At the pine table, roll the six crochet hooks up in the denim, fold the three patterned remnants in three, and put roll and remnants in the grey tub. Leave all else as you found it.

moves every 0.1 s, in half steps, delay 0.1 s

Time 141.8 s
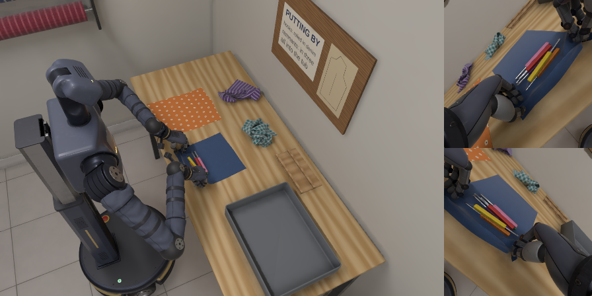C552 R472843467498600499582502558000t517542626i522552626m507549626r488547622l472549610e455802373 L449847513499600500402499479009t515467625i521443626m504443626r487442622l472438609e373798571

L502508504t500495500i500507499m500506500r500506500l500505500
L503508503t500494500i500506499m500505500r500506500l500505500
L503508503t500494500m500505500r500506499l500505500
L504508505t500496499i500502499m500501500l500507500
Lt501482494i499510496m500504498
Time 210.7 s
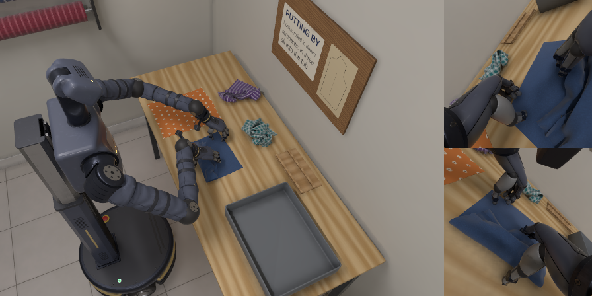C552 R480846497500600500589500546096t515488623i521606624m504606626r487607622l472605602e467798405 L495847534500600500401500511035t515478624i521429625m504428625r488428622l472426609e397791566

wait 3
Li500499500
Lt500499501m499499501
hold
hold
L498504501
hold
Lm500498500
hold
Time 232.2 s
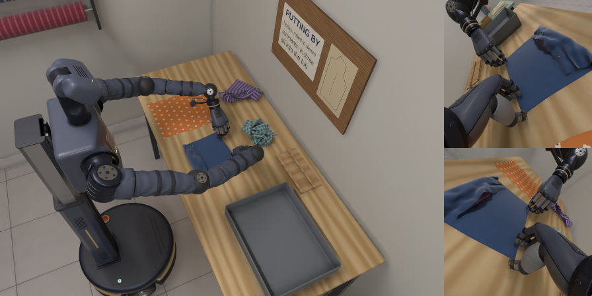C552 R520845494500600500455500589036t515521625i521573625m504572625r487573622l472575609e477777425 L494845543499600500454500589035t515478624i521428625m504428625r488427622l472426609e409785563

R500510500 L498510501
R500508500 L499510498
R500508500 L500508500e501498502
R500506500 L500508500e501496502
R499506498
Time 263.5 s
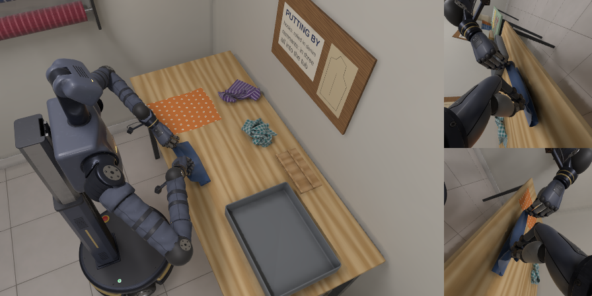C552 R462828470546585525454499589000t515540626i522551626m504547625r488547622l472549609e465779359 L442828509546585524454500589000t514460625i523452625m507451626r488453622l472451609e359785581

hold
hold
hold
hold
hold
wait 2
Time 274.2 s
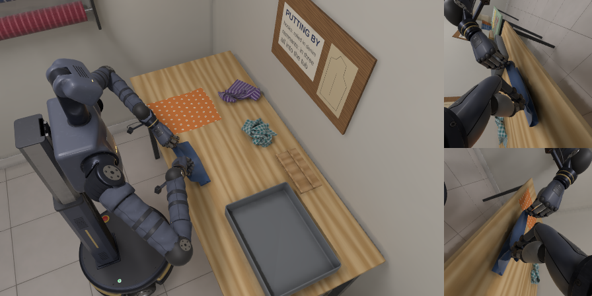C552 R462828470546585525454499589000t515540626i522551626m504547625r488547622l472549609e464778359 L442828509546585524454500589000t514460625i523452625m507451626r488453622l472451609e359785581

R495506498508500488500 L497506497505500487500
R492510497509500481500 L494510496509500481500
R492512497513500475500 L492512497513500475500
R492514497514500472500 L491514495514500472500
R491514495514500472500 L491514495514500472500
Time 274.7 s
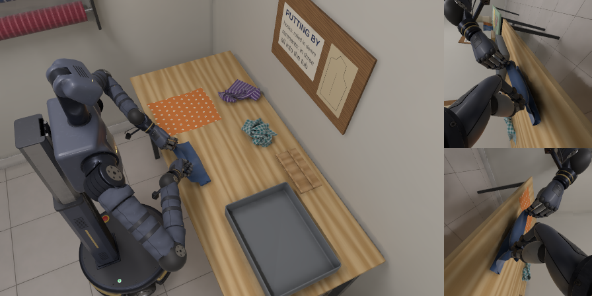C552 R461830469559575532454498589000t515540626i522551626m504547625r488547622l472549609e459783356 L441830508559575530455500589000t514460625i523452625m507451626r488453622l472451609e354788578

R491514495514500472500 L492514497514500472500
R492514497514500472500 L493514499514500472500
R493514499514500470500 L494514496514500470500
R495514498514500470500 L494514496514500470500e462522472
R494514496514500472500 L494514496514500472500
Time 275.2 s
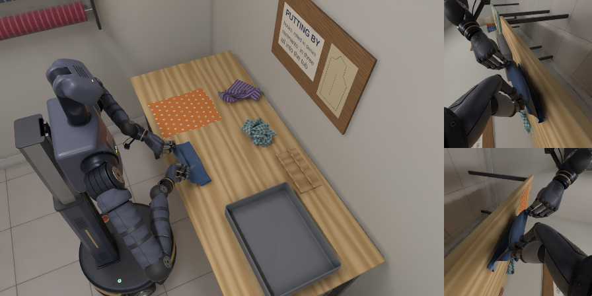C552 R460833469575552540453499588000t515540626i522551626m504547625r488547622l472549609e446792351 L440833507576552538454501589000t514461625i522452625m507451626r488453622l472451609e343795572

R495514498514500472500 L495514498514500472500
R495514498514500470500 L495514498516500472500
R495514498514500470500 L495514498516500472500
R497514497514500472500e417534498 L497514497513500475500
R497514497513500475500e432526503 L497514499512500476500
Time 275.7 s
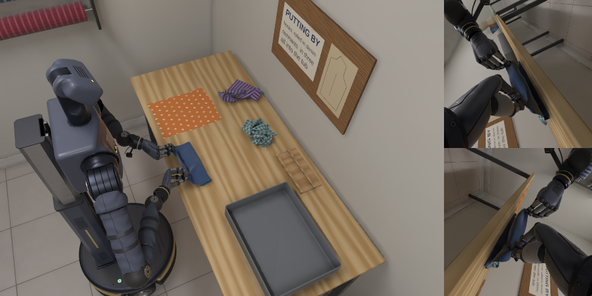C552 R459836468585526545453499588000t515541626i522551626m504547625r488547622l472549609e428802348 L439836507586526544454500589000t514461625i522452625m507451626r488453622l472451609e333801563

R498516496512500476500 L497514499513500475500
R499516498511500474500 L497514499515500474500
R498512501512500476500t504540480 L497512497512500476500
R498508501511500480500 L499508498509500481500
R498504501506500489500 L499506498506500489500
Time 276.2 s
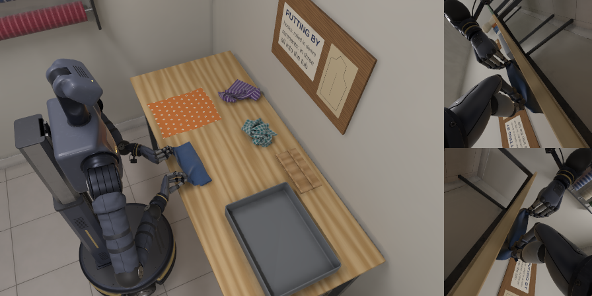C552 R458839468588500547453500588000t515541626i522551626m504547625r488547622l472549609e421806350 L438839507589500546454500589000t514461625i522452625m508450626r488453622l472451609e332805557

R498500501502500495500 L500502500
hold
hold
hold
hold
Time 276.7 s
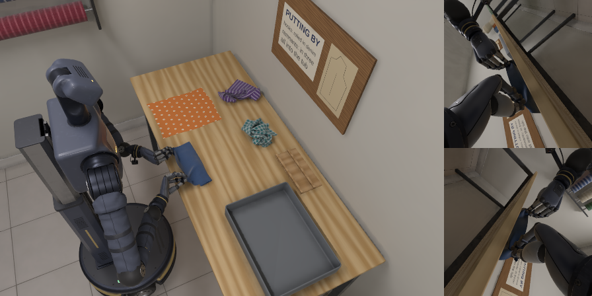C552 R458839468588497547453500588000t515541626i522551626m504547625r488547622l472549609e422806351 L438839507589497546454500589000t514461625i522452625m508450626r488453622l472451609e332806557

hold
hold
hold
hold
hold
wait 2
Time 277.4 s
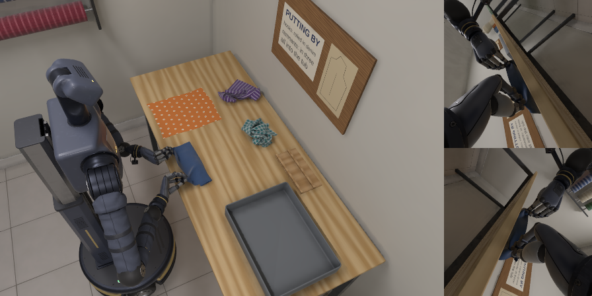C552 R458839468588497547453500588000t515541626i522551626m504547625r488547622l472549609e422806351 L438839507589498546454500589000t514461625i522452625m508450626r488453622l472451609e332805557

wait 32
R497504497 L497504499
R492508497 L494508496
R491510495 L491510495
R492508497t504539480i496477489 L491510495t506462480
R495506498t503527488i498486494m501497497r499505501l499505501 L495506498t504473488i497510495m497506496r499494500l499495501
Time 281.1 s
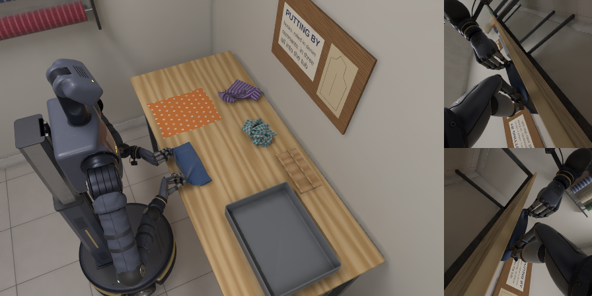C552 R456841467588497547453500588000t515541626i522551626m504547625r488547622l472549609e422806351 L436841506589498546454500589000t514461625i522452625m508449626r488453622l472451609e332806557

R497504499t501503496i499503499m500511499r500511500l498512501 L497502499t502496496i499493500m497494498r499487500l499486501
Rt499486499i498515500m500519500r499523502l499519500 Lt502512499i500482501m498486500r500480500l500480500
Rt499482499i498517500m500516500r500516500l500514500 Lt503516500i501482501m499486499r500484500l500485500
R499500498t500483500i498514499m500512500l501507499 L497500499t501516501i500485500m499488500r501491500l501494499
R497500499t500493500i499505499m500505500r501502499l501505499 Lt500507500i500495499l501497499
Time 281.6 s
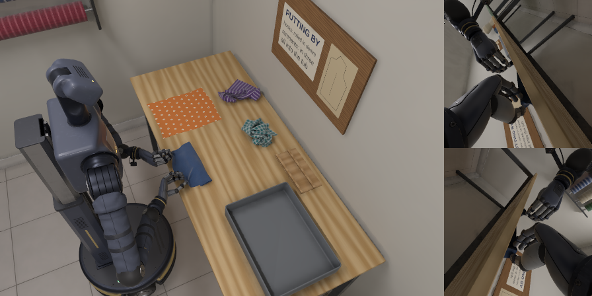C552 R456842467588497547453500588022t515528624i522566626m504565625r487567623l471567610e421806351 L436842506589497546454500589022t515472624i521434626m504435625r487433622l471432610e332806557

R495500498t500499500 L497500499t500501500m500498500
R493500499 L495500498i500501500
R491498495 L490498496l500499500
R486496493 L486498493
R483496490 L481496491
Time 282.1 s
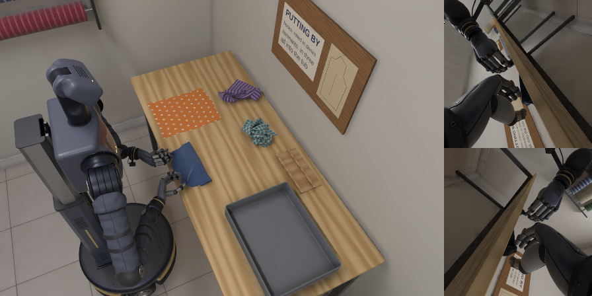C552 R454841466588497547453500588029t515525624i521569625m504569625r488569622l472571609e421806350 L434841505589497546454500589028t515475624i521432625m504431625r488432622l472429609e331806557

R478494490 L478494488
R476490488 L475490487
R475484487 L475484487
R478480488 L478480490
R483480490 L483480490
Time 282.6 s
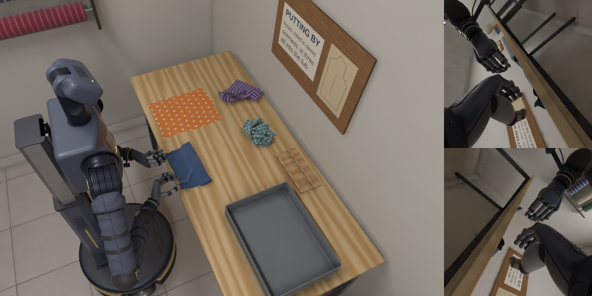C552 R448838463588497547453500588029t515525624i521569625m504569625r488569622l472571609e418803347 L428839502589498546454500589028t515475624i521432625m504431625r488432622l472429609e327804556

R490488496 L491486493
L497496499
hold
R500500500
R502498499t500495500i500505500m500505500r500505500l501505500 L501498502t500505500i500495500m500496500r500495500l500495500
R508494499502504506500t500487500i500513500m500513500r500512500l501513500 L508494508498500505500t500506500i500494500m500494500r500493500l500494500
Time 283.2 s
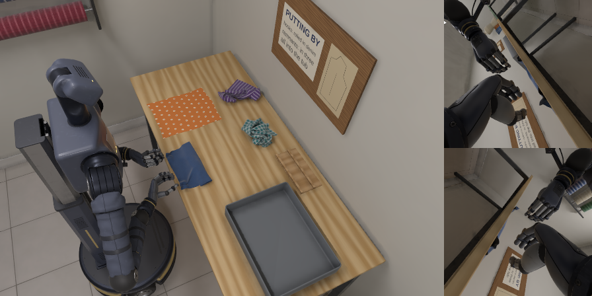C552 R446836462588497547453500588029t515525624i521569625m504569625r488569622l472571609e417802345 L426837501589498546454500589028t515475624i521432625m504431625r488431622l472429609e326803556

R517490499505508513500t500479500i500520500m500519500r500520500l500520499e487502499 L516490517496500510500
R529486501506514519500t500480500i500519500m500519500r500516500l500517498 L526488530492500516500
R536482504506518526500r500513499 L533484538489500520500
R537478506507520527500l500503499 L535480542488500522500
R537478506509520527500 L534480540488500524500
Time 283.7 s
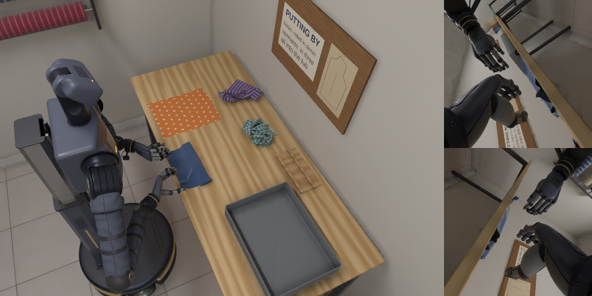C552 R453833462593510537464489593077t515501624i521593625m504593625r488592622l472594607e413803346 L432834508588513545454500589040t515481624i521426625m504425625r488425622l472424609e326799560

R535482507509520527500 L531480539488500524500
R534484509509520527500 L530482540486500523500
R532486510509520527500 L528484540486500523500
R531488513510520528500 L527486539488500524500
R530490515510520528500 L525486539488500524500
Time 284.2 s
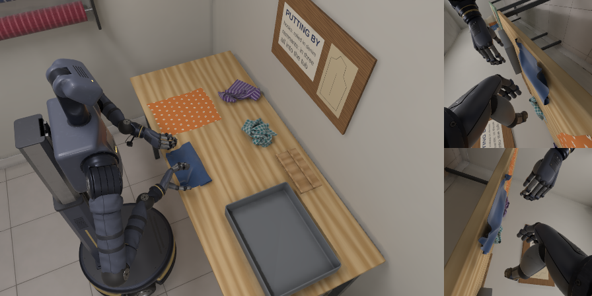C552 R463829464593531521487475596079t515500624i521593625m504593625r488594621l472595607e407809351 L441830519583537542455500589040t515481624i521426625m504425625r488425622l472424609e333791571

R530492520507520527500 L523488540487500525500
R530492524507520527500 L521490541487500525500
R529492527510520528500 L520488544486500523500
R528494530510520528500 L520490544488500522500
R527494532507520527500 L520490542488500524500
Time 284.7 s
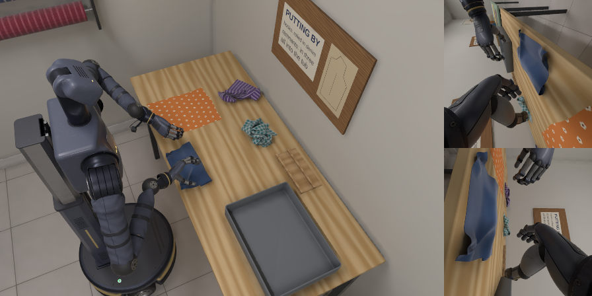C552 R471828469584554507513467593079t515500624i521593625m504593625r488594621l472595607e411817363 L446827530572558537455500589040t515481624i521426625m504425625r488425622l472424609e342777582

R525494533507520527500 L518490542487500525500
R520494533509520527500 L517490541487498525500
R516494532509520527500 L516490539487498525500
R513494531509520527500 L515490535486500523500
R508494529509520527500e507514569 L514490533486500523500
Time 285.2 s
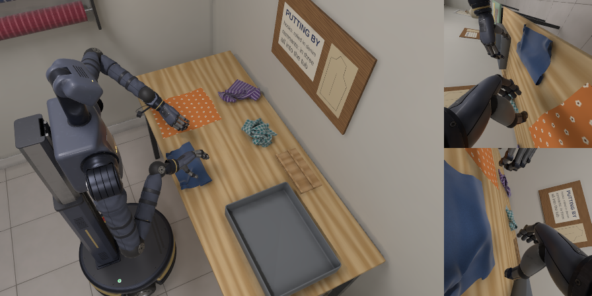C552 R476828479566575497542467585079t515500624i521593625m504593625r488594621l472595607e414826387 L451825541555578528454500589040t515481624i521426625m504425625r488425622l472424609e350763588

R502496525509520527500e518508560 L513492531488500524500
R498498522510518528500e525504550 L513492527488500524500
R498500520510518528500e526500547 L512492523487500525500
R496502521507520527500e527496545 L512490523487500525500
R494504522507520527500e527494543 L510490524488500522500
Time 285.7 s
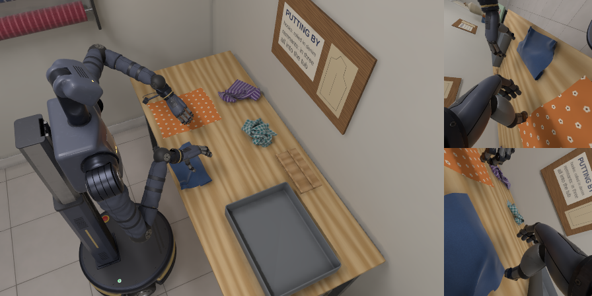C552 R475828485543590494564474572079t515500624i521593625m504593625r488594621l472595607e420826401 L454823549536591519454500589040t515481624i521426625m504425625r488425622l472424609e356760589

R496506521509520527500e525494539 L512492523488500522500
R496508521509520527500e524494536 L511494521488498524500
R494510522510520528500e524492536 L510492520488498524500
R494512522508520529500e522492532 L508492520488500524500
R492514523507520527500e521492528 L508492518486500523500
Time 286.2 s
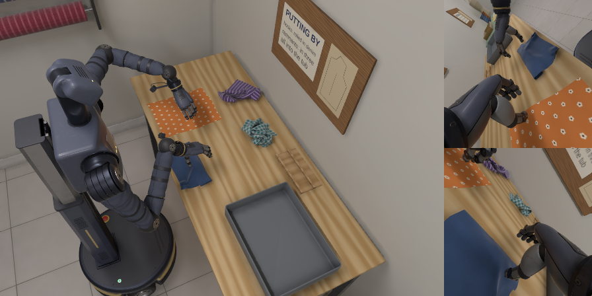C552 R473831490520598496580486558079t515500624i521593625m504593625r488594621l472595607e425825409 L456822554517598509454500589040t515481624i521426625m504425625r488425622l472424609e363761589

R492514523508518525500e519492525 L507494517488500522500
R494512518507516521500e514494518 L505496513491500519500
R496508510504512516500e509496511 L503496507495500513500
R498504505503506507500e504498505
L500500500499500503500
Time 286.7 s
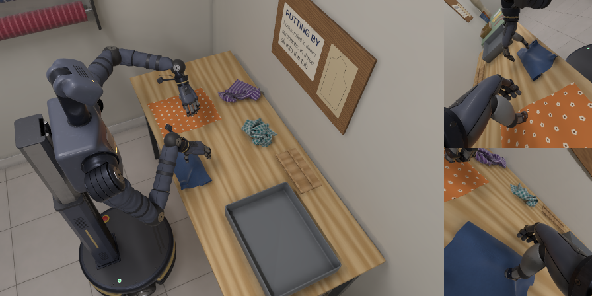C552 R470834495500600500589500546079t515500624i521593625m504593625r488594621l472595607e430823415 L457820557501600500454500589040t515481624i521426625m504425625r488425622l472424609e371762588

R498500501 L500500500
hold
R500502500
R499508498
R498516496
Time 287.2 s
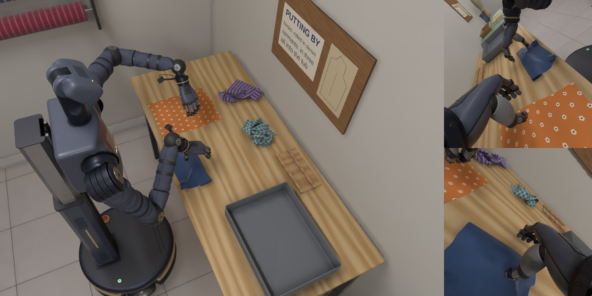C552 R470834496500600500589500546079t515500624i521593625m504593625r488594621l472595607e430823415 L457820557500600500454500589040t515481624i521426625m504425625r488425622l472424609e371762588

R497524497e508500484
R497528499e520496476
R499526498e514496481
R499526498
R498524501
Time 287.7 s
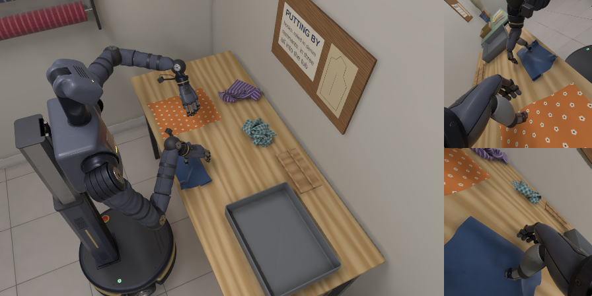C552 R470841495500600500589500546079t515500624i521593625m504593625r488594621l472595607e432823411 L457820557500600500454500589040t515481624i521426625m504425625r488425622l472424609e371762588

R500520500
R500516500
R499514498
R500510500
R500506500
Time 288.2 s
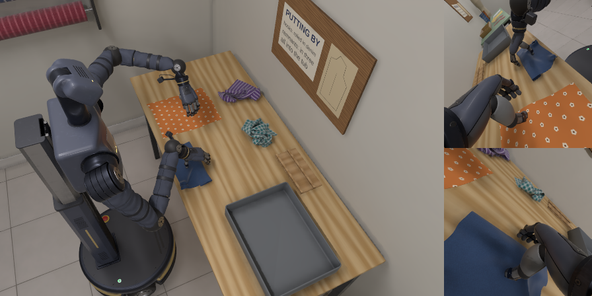C552 R470846495500600500589500546079t515500624i521593625m504593625r488594621l472595607e430824409 L457820557500600500454500589040t515481624i521426625m504425625r488425622l472424609e371762588

R500504500
hold
hold
hold
Rt500509500i500490500m500491500r500491500l500492502
Rt500513500i500487500m500488500r500487500l500489502
